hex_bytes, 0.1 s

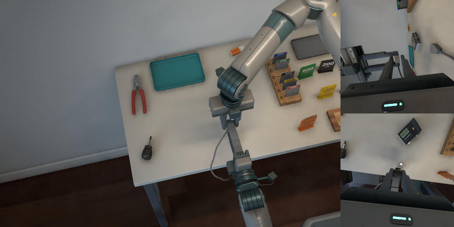R 87 1335 653, 0 100 0, 98 0 20, 30. L 88 1340 644, -19 2 98, 0 100 -2, 27. Camera 1473, -7 88 46, 100 8 0

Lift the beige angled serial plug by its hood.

800800800800800800D857FF7FA804800800800FFD
